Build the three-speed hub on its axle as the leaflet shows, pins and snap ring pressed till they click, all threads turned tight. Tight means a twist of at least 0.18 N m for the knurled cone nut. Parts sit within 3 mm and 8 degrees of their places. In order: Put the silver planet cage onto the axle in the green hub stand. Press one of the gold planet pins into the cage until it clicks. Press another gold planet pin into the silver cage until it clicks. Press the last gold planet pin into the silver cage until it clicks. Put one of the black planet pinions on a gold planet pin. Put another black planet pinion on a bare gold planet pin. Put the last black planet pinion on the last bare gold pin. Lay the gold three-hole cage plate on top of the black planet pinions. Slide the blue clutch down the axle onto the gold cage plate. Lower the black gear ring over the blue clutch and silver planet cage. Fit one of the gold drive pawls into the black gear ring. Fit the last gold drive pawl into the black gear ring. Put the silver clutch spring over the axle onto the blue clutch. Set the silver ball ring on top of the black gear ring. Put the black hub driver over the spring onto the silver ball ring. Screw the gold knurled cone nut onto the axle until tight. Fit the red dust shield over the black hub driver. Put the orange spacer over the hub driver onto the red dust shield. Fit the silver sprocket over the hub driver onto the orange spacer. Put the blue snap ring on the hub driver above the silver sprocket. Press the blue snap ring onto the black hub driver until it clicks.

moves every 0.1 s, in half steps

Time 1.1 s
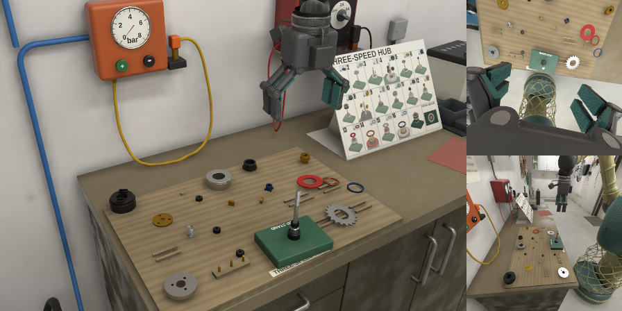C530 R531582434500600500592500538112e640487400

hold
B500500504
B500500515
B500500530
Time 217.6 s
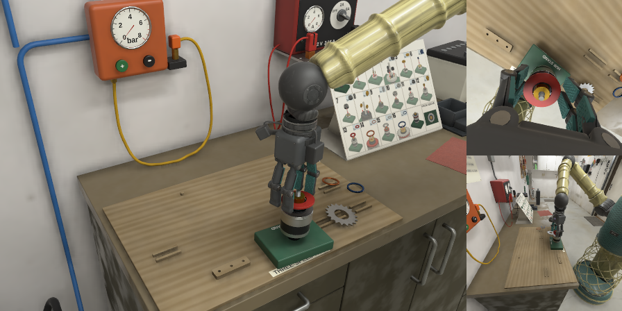C530 R530628434500600500568500574066e636518456

R500512500
R500514500
R502512499
R501508498
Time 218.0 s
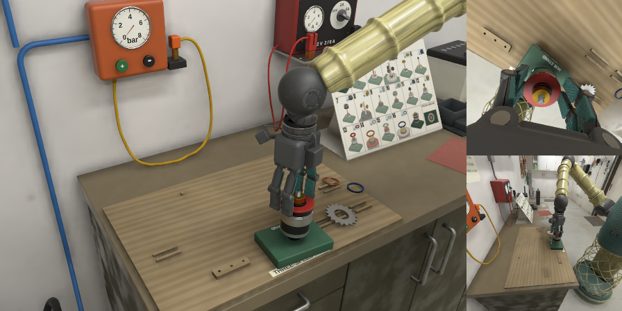C530 R530630434500600500568500574066e634519456

hold
hold
hold
R502500499499498498514
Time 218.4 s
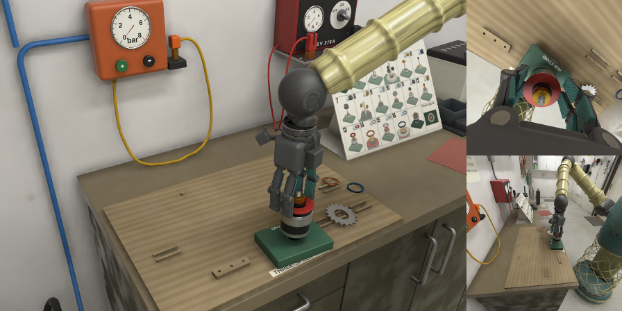C530 R530631434500600500567500574066e634518456

hold
R500500500500500500500
hold
hold
hold
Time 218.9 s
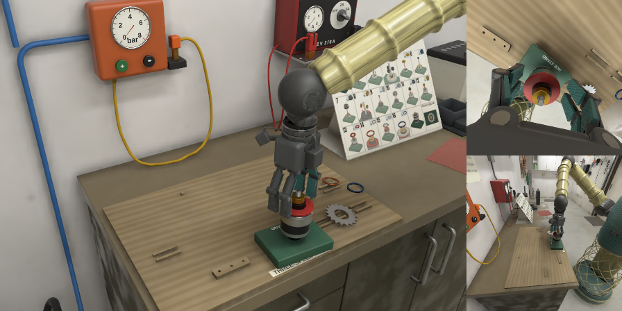C530 R530631434500600500567500574080e634519457

R501474502
R503450505500498500479e528494495
R507436511501492502500e539498498
R510438520501488502500e546502500
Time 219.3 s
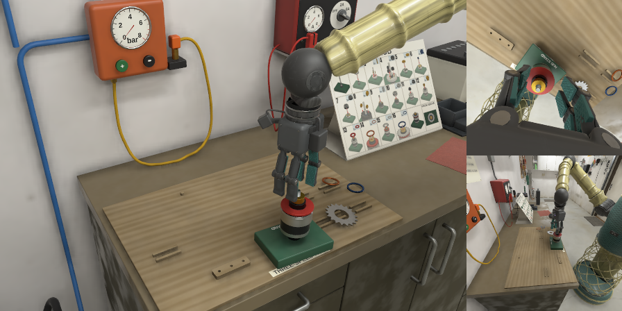C530 R531620436499600500564500577059e639518456

R516456535499482504500e550514509
R523476546499476504500e557530520
R530494558499470504500e564546528
R535508567498466507500
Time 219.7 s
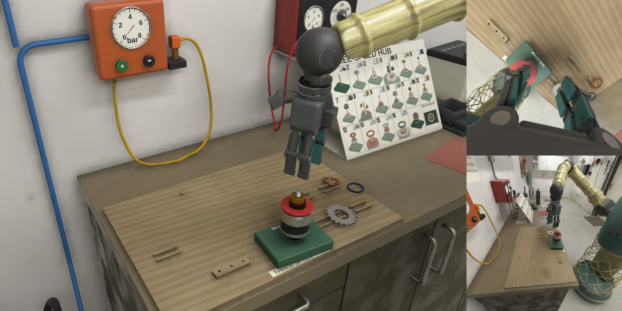C530 R537616446495600499548503588059e652524459

R535522569498464507500
R535532569498464507500
R535540569498464507500e555572529
R535542569498464507500e555576527
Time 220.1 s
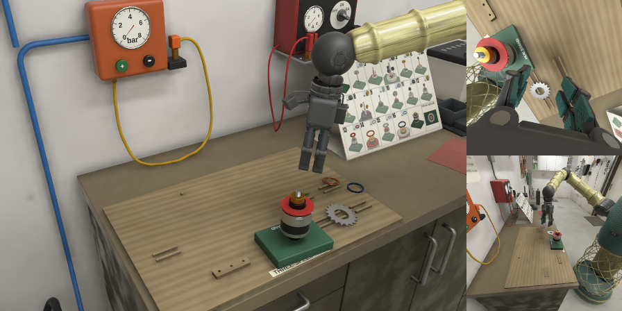C530 R545623462491599494522508597059e666539466

R535544569496464507500e551572521
R535546569495464505500e544566517
R537546569497464505500
R537548567497464505500
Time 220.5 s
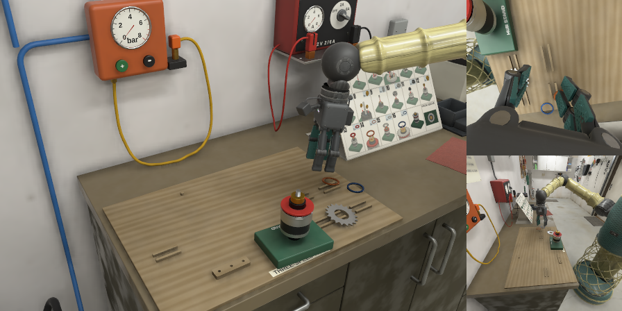C530 R553634477488599488494512599059e676554470

R534546563495466505500
R530546558495470503500
R523538548497474503500
R518530537499480502500
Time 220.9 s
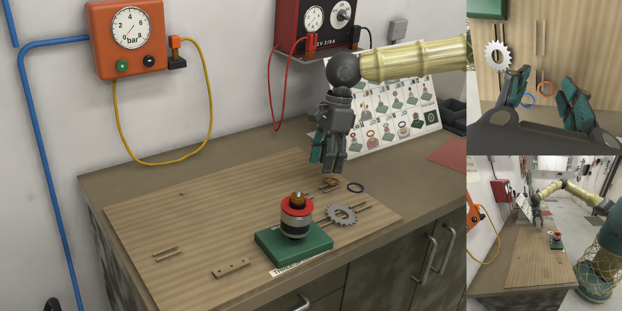C530 R559642488489598482474515595059e680562471

R513528524499488502500e503522505
R508530512500492500500e502518506
R503522503
R500510500
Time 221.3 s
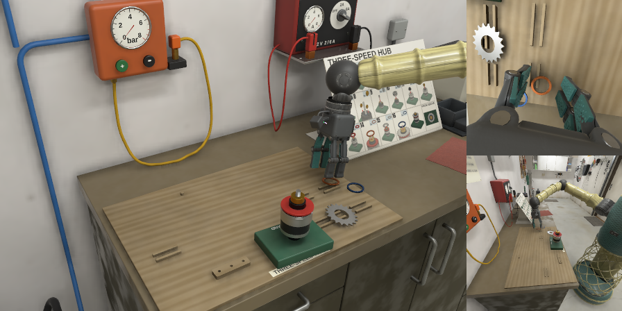C530 R561649492489597480467515593059e680566472

hold
hold
R499492498500510500500
R500486500502518499500
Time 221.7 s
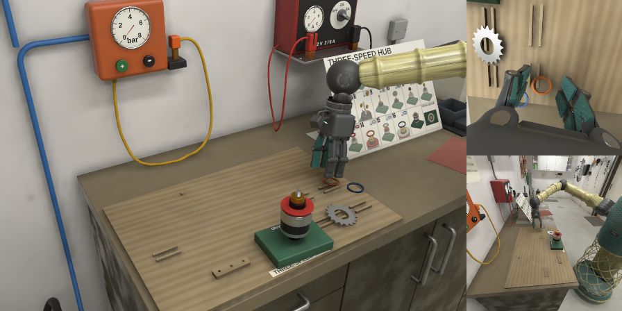C530 R561648492488597481472515595059e681566472

R502488499504526499500
R502494499503532497500
R501498502501534498500
R501502504501534498500
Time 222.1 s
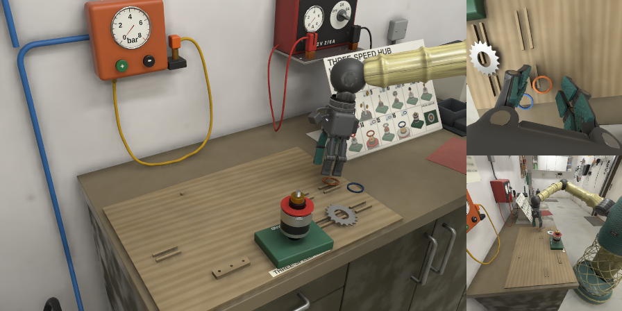C530 R561647492486598486495514599059e683565471

R503502503503536497500
R502500501503538495500e505498497
R502500501503538495500
R503502503503536495500
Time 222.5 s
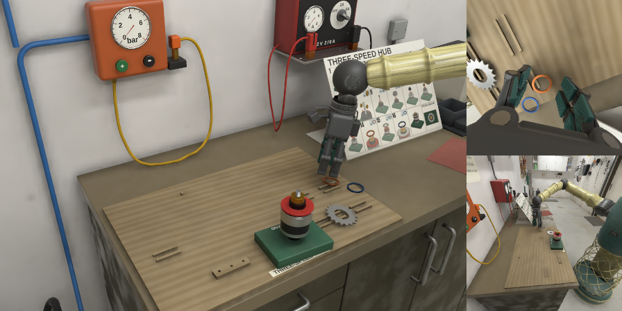C530 R562647493486599492523511597059e684564470

R502500501501536498500
R502502501501538496500
R501502502501538496500e498496501
R501502502501536496500
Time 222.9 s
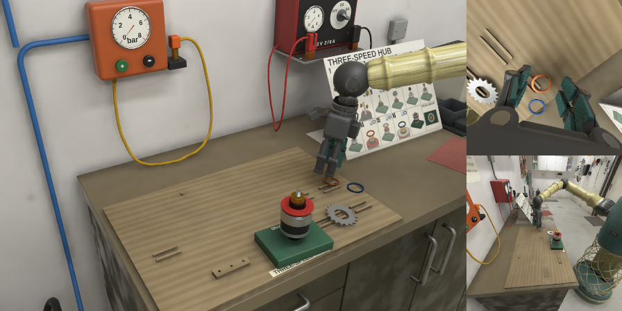C530 R563648494487599496550510586059e684562470

R502504501501536496500
R502502501501538496500
R502502501501538496500
R502502501501536496500
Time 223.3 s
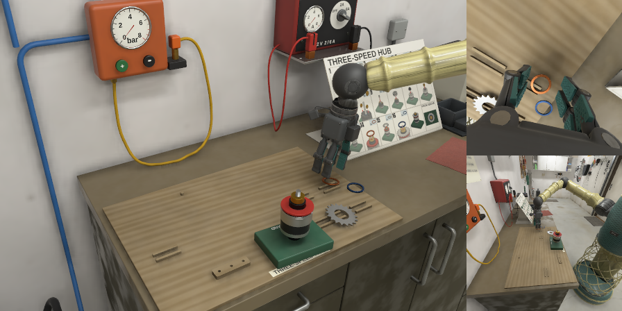C530 R563649495490599500572508569059e682560470

R503504503499536496500
R503504503499536496500e492492500
R502504501499536496500
R502504499499536496500
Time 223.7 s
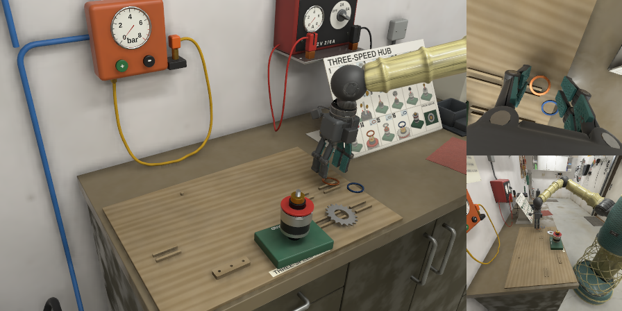C530 R564650495493600501589506546059e681557469

R502504501499536496500
R502504501499534496500e492494500
R502504501497532497500
R502504501498530499500
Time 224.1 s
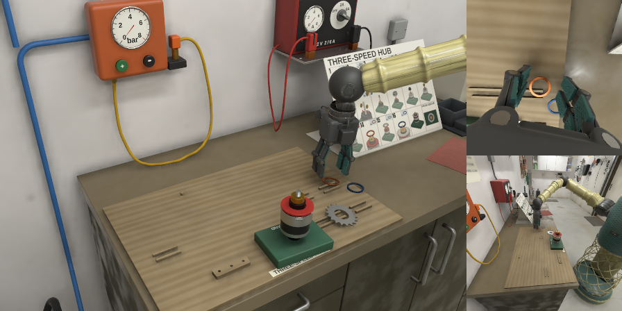C530 R565651496495600501598505522059e678555469

R501504502499530498500
R500504500499528496500
R502506499498524499500
R502512499498518499500
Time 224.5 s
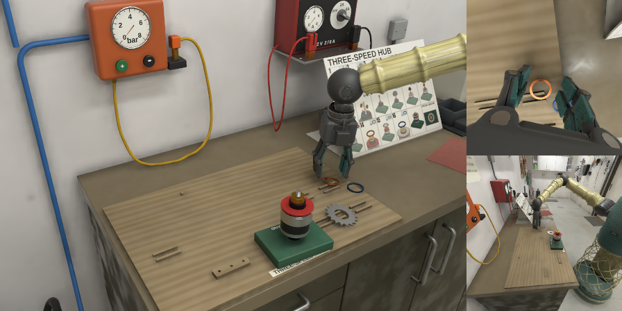C530 R565652496497600500600503504059e677553469

R502518499500510500500
R498522499500504500500e495510505
R498516499
hold
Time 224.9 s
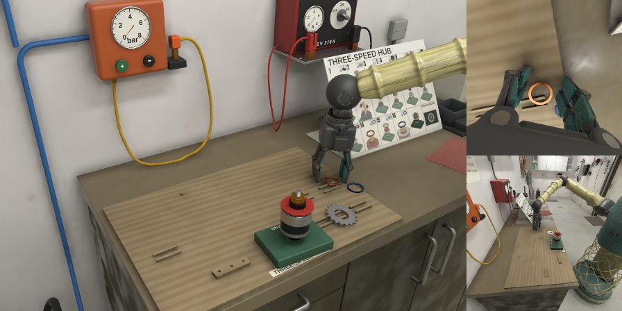C530 R565656496497600500600503499059e675554470

hold
R499500498500500500460
R499500498500500500460
R499500498500498500460
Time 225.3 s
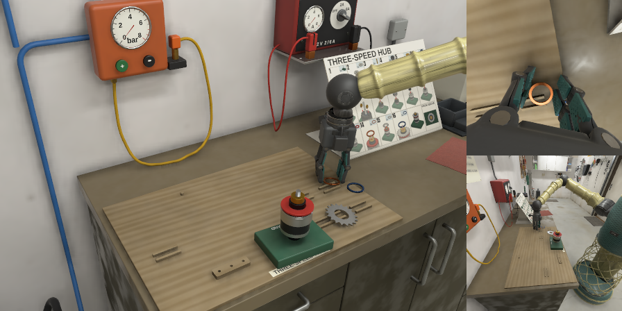C530 R565656496497600500600503499044e675554470

R499502498500498500460
R500502500500500500490
R500502500501500502490
R500502500501500502490
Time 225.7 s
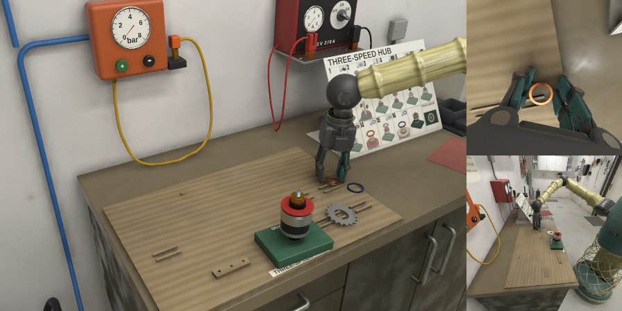C530 R565656496497600500600503499043e675554470

hold
hold
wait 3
R495480491
R488458480
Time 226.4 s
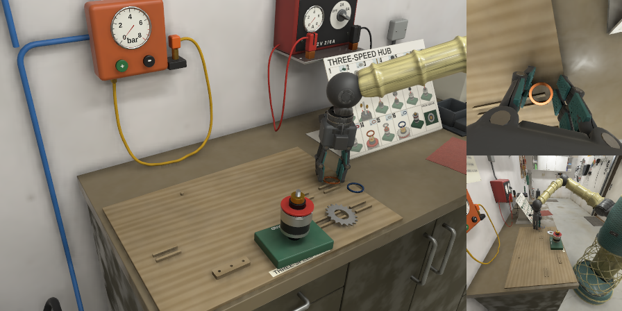C530 R564653495497600500600503499043e676554470

R479444460502500499500e495472491
R469442440503500497500e483462490
R463440431505500497500e474454488
R462440427504500499500
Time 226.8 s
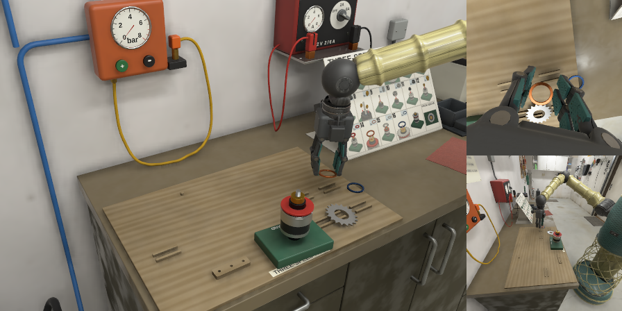C530 R558641483498600503600502499043e672546467

R461440426504500499500
R461440426504500499500e464448483
R459442424504500499500e462452481
R459446424502500499500e459450478
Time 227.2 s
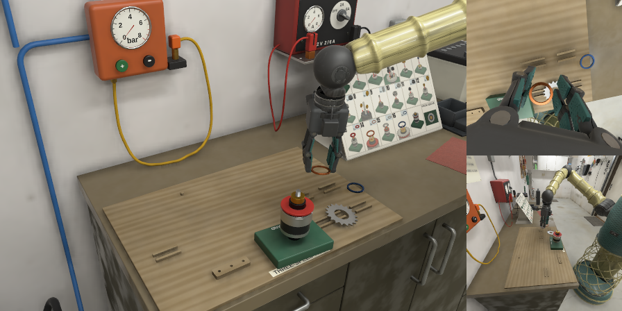C530 R549628467499600507600501499043e665534463

R461446424502500499500e456446475
R458446422504500499500e454446475
R459452424504500499500e451450474
R462460427504500499500e451454474
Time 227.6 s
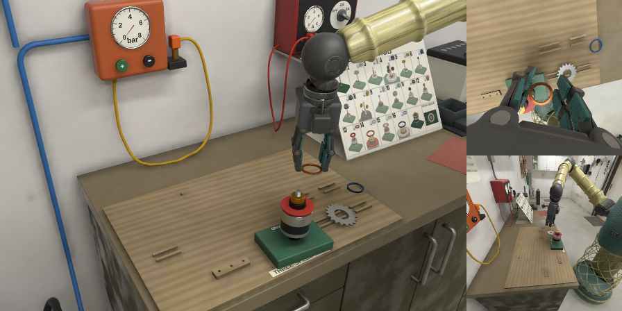C530 R540617450500599510600500499043e654522458

R465480433e450462476
R468500436502500499500e447468479
R471512448502500499500e450478484
R477518461e458488491
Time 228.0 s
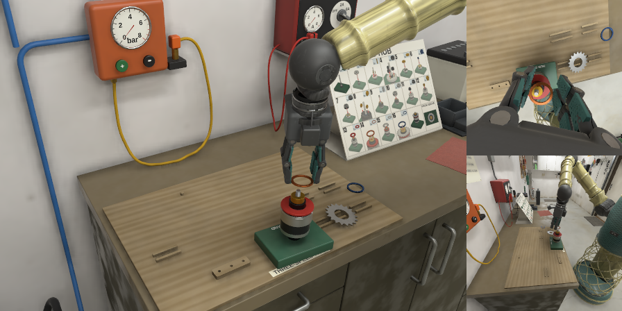C530 R533617438501599513600500499043e643514453

R487524476500500500500e471498500
R497528490
R499520498
hold
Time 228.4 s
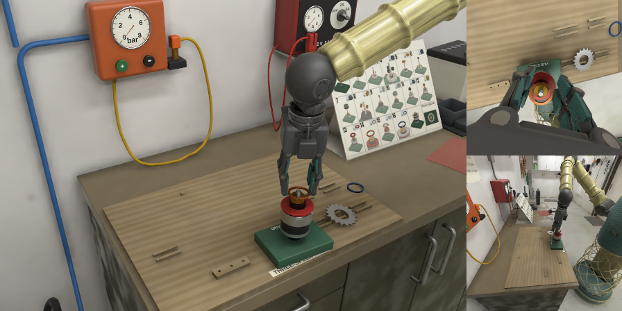C530 R532622436501599513600500499043e638514453

hold
hold
hold
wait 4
R500512500504500499500
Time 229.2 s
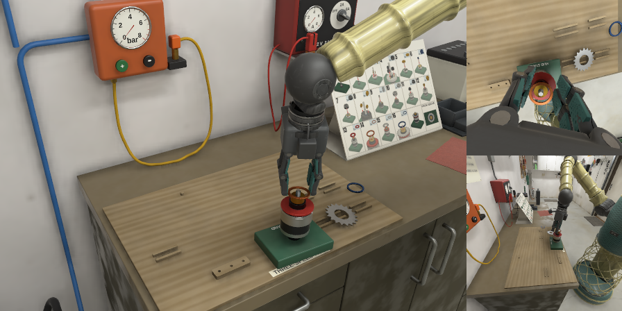C530 R532622436500599513600500499043e638514453

R498522501506500498500
R498518499
R500510500
R502508499
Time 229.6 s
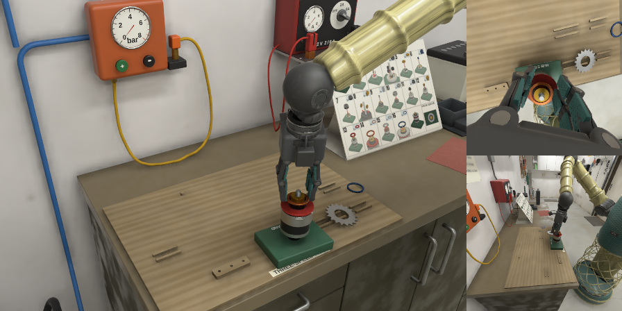C530 R532626436501599515600499499043e635514452

R500512500
hold
R499504498
hold
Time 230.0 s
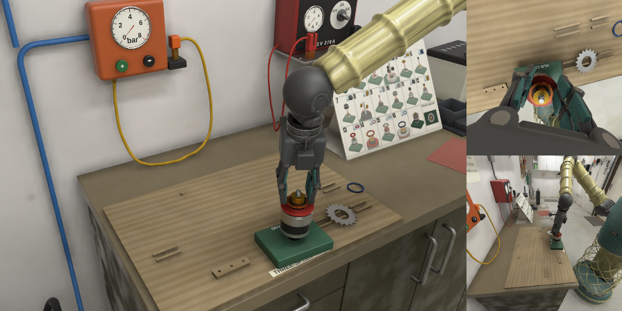C530 R532627436501599515600499499043e634514453

hold
R499502498e501506504
R500506500e499506504
Re499504502
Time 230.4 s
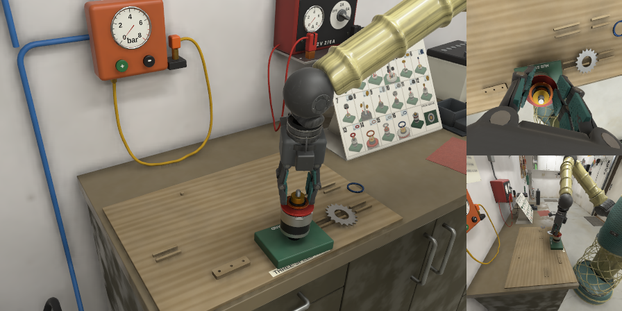C530 R532628436501599515600499499043e634515453

hold
R499500498
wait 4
R500502500
hold
hold
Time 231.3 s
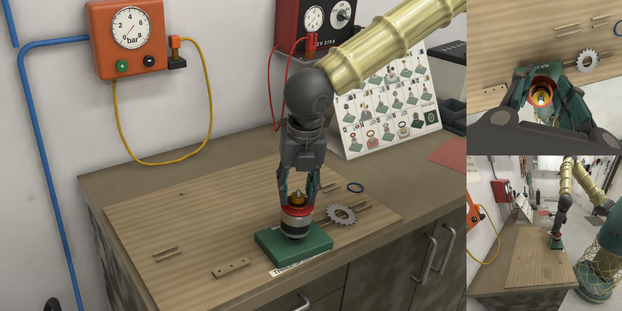C530 R532628436501599515600499499043e634515453

R499502498502500499514
hold
hold
hold
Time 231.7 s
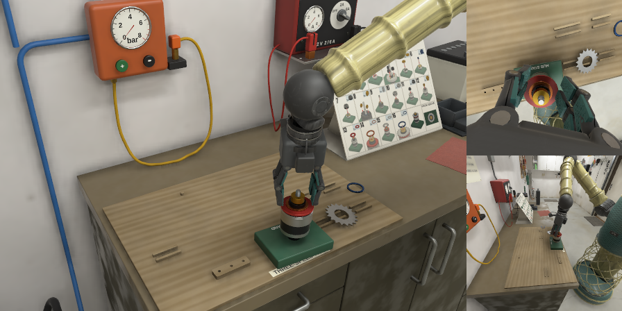C530 R532628436501599516600499499058e634514453

hold
hold
R501476512500494500500
R500454525500488500535e536504505
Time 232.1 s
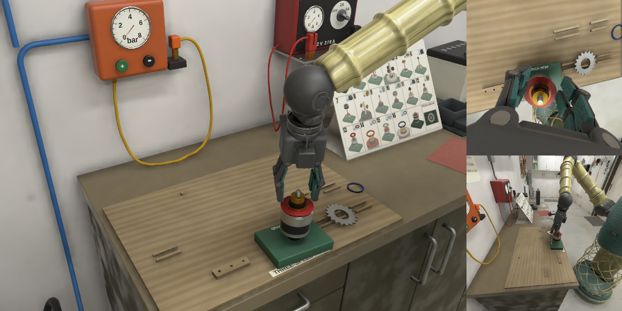C530 R532625438500599516600499502058e635514453

R503456534500482500500e540512512
R507474540500478500500e540520516
R508492545500472500500e541528520
R512502546500466500500e542534524
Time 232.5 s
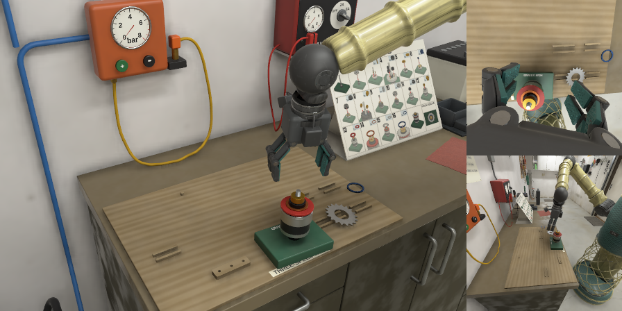C530 R534620447497599515598499521093e644519456

R520506542500464500500e546536525
R524508535501466502500e547536520
R526510528502466501500e551538519
R527510524502466499500
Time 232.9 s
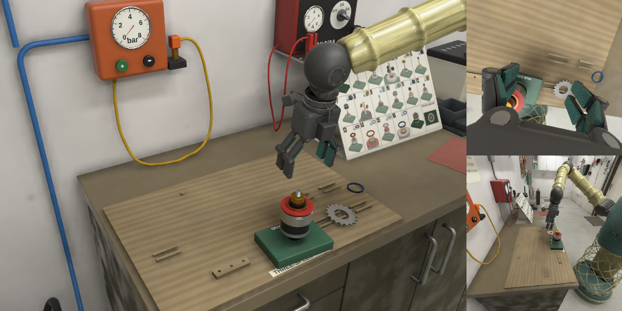C530 R539622454493599514589500546093e655527461

R530510519500466500500
R531512516500466500500
R534520512500466500500
R535528505500466500500e552550517
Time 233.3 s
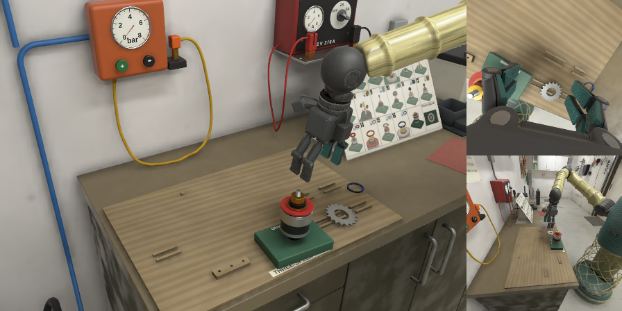C530 R546626457489599511574500568093e666535464

R535540501501464502500
R537548500500466500500
R536550496500466500500
R532548496500466500500
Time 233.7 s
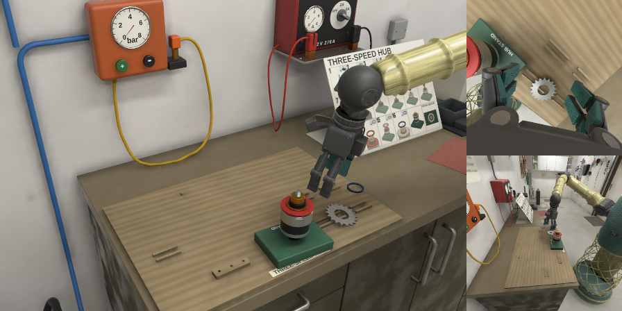C530 R554637457486599508553501585093e676547467

R531546494500468500500
R528544495500470500500e533550508
R523538494498474501500
R519534495498478501500
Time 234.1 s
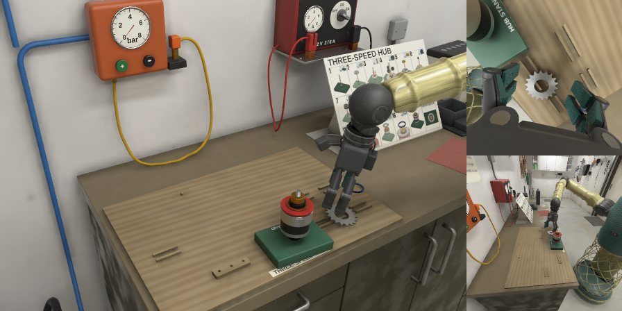C530 R560646456484599504533502594093e684557468

R512530497500484500500
R505530497500492500500
R501520498
R501510498
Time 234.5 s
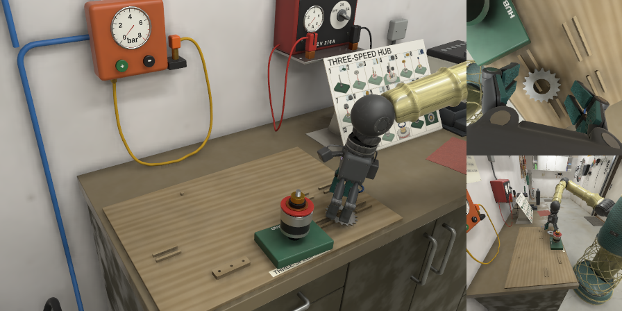C530 R561651456484599503528502596093e685561469

hold
hold
hold
R500492500501496498500
R502488499501490496500
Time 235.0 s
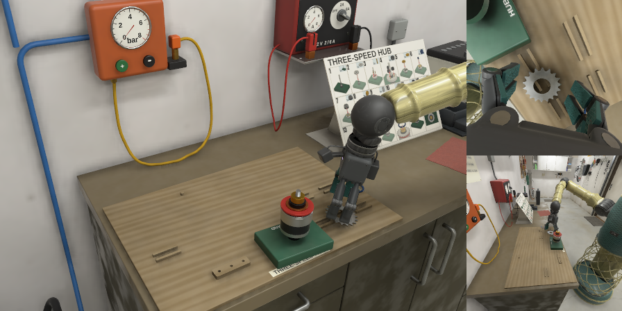C530 R562651456484599503527501596093e685560469

R503492497501486496500
R503502495500484494500
R505506497502480493500
R503508497502480493500
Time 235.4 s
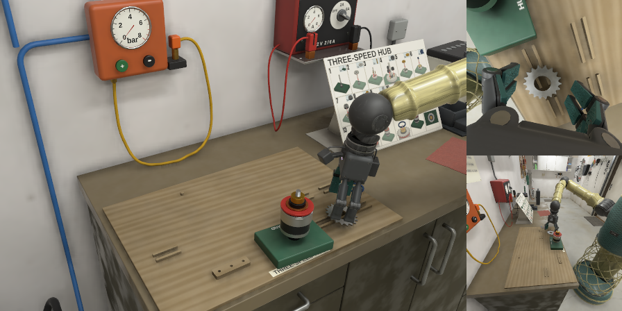C530 R562651455488599502515499599093e683558469

R505508497502480493500
R505508497502482493500e491498505
R503510497500484494500
R501514498501488496500
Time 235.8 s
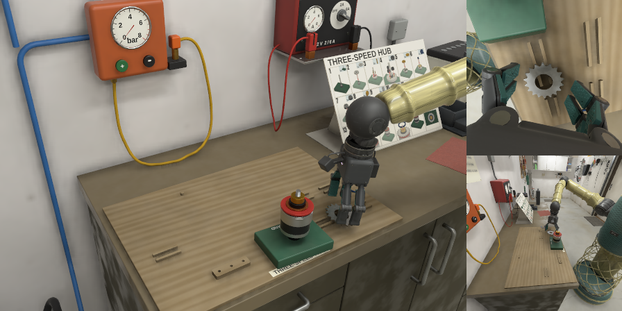C530 R563652455492600502502498600093e681557470

R499520498
R499522498
R500516500
hold
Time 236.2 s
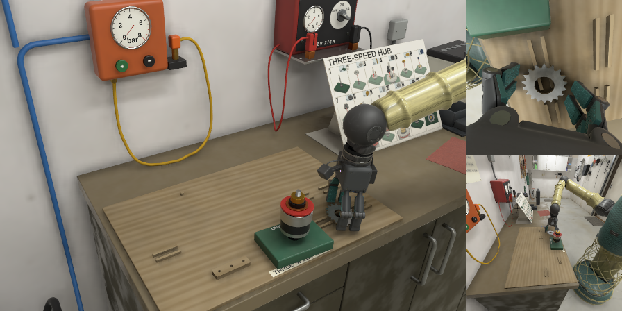C530 R563657455493600502498498600093e678557470

hold
R499498498500500500460
R499498498500500500460
R499500498500500500460
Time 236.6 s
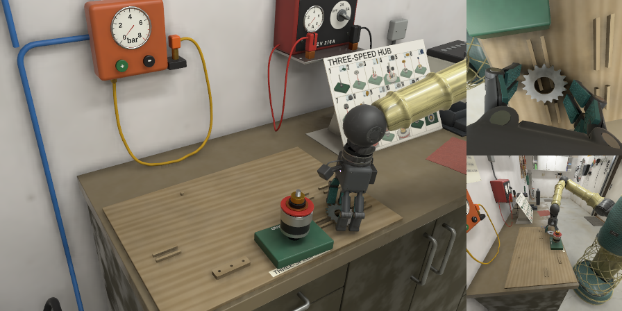C530 R563657455493600502498498600080e679557470

R499500498500500500460
R501504502502500499490
R501504502500500500490
R500504500500498500490
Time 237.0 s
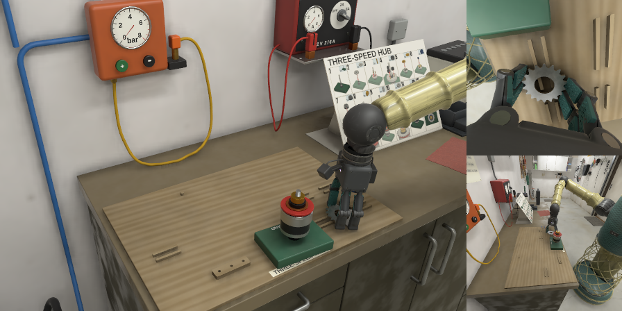C530 R564657455494600502498498600072e679557470

hold
hold
hold
hold
R495478497
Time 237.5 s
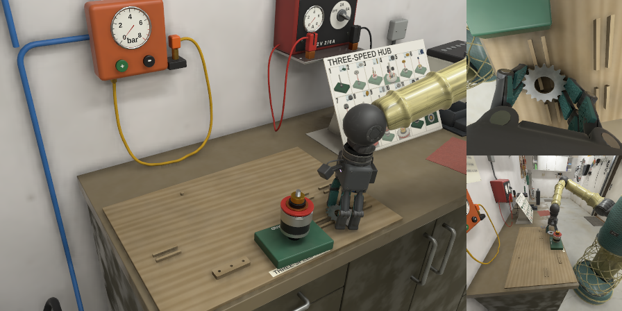C530 R564656455494600502498498600072e678557470

R490452492e498482492
R479434485501502498500e486468493
R471428477501502496500
R463422471498502494500
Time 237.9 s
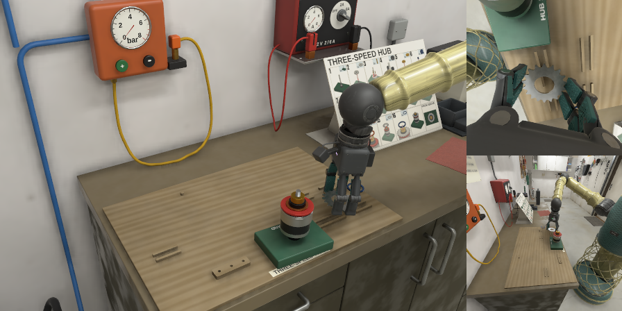C530 R559642451496600503499497600072e675550469

R458414468498502494500e455438485
R456410466498500494500e452438482
R453412465498500494500e449438481
R448420462498502494500
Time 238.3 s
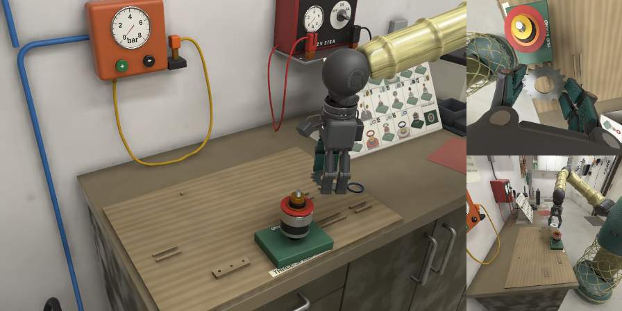C530 R550625445499600502499498600072e665537465

R445434459498502492500
R440466456498502492500
R440496454498502494500e414466488
R448516462498502494500
